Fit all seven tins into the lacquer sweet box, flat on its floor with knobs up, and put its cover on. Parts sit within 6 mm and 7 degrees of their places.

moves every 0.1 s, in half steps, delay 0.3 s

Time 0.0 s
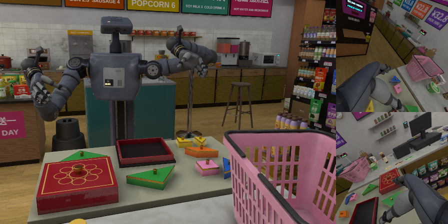C515 R389554526586550490484509402096t515488623i521606624m504606625r487607622l472604602e347595600 L529529553488549414402482504096t515512623i521394624m504394625r487393622l472396602e562523651

hold
R500494500 L500494500
R500482500e500482500 L500482500e500482500
R500466500e499466502 L500464500e500466500
R499452502e501454498 L499452502e500454500
R499448502e499452496 L499448502e497450501
R500452500e499454497 L500452500e499452502
R500458500e500458500 L500458500e500458500
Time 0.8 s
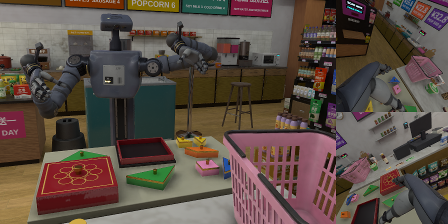C515 R389545527586550490484509402096t515488623i521606624m504606625r487607622l472604602e347589600 L529521553488549414402482504096t515512623i521394624m504394625r487393622l472396602e562516651

R500460500e500460500 L500460500e500460500
R500464500e501462503 L500464500e501464498
R500476500e502472507 L500476500e503474499
hold
hold
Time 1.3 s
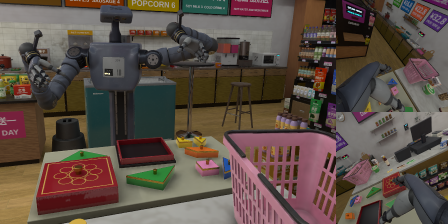C515 R389535526586550490484509402096t515488623i521606624m504606625r487607622l472604602e347577599 L529510553488549414402482504096t515512623i521394624m504394625r487393622l472396602e562505651

hold
hold
hold
B502500503
B510500515
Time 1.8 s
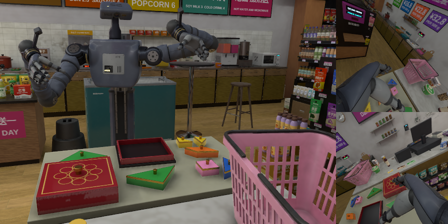C515 R389534526586550490484509402096t515488623i521606624m504606625r487607622l472604602e347576600 L529510553488549414402482504096t515512623i521394624m504394625r487393622l472396602e562503651

B523501533
R505502493 L504504495 B534502549
B542502559
B546503564
R502500501 L501500503 B547503566
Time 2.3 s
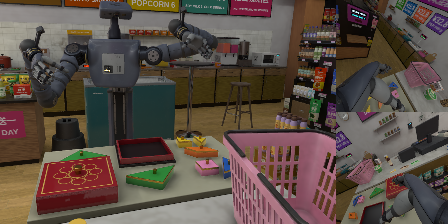C515 R406534513587550500495509401096t515488623i521606624m504606625r487607622l472604602e354576585 L542510555497549413402482493096t515512623i521394624m504394625r487393622l472396602e564504655

L500498504 B543502561
B535502549
B525501536
L496496505 B513500518
R492496507 L495496503
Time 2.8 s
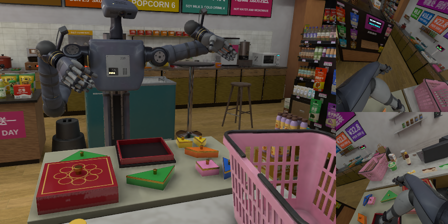C515 R445535490584550519517509402096t515488623i521606624m504606625r487607622l472604602e379576549 L568510560516549414406482472096t515512623i521394624m504394625r487393622l472396602e567504663

R489496504
hold
R501500498
L502502497
hold
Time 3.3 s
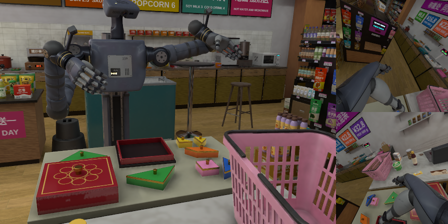C515 R446534489584550520518509402096t515488623i521606624m504606625r487607622l472604602e382576544 L569510561517549415406482471096t515512623i521394624m504394625r487393622l472396602e567504664

hold
hold
hold
hold
hold
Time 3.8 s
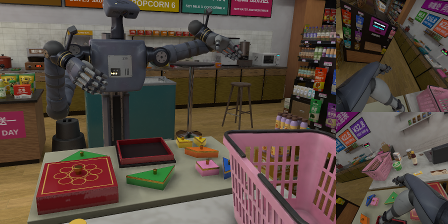C515 R447534489584550520518509402096t515488623i521606624m504606625r487607622l472604602e382576544 L569510561518549415406482471096t515512623i521394624m504394625r487393622l472396602e567503664

Li501500500r500513502l500503502
Li502500500m501500500r501546492l502524507
Li502500500m502500500r502561468l506556494
Lm502500500r502549450l507560465
Lr502521458l504537454
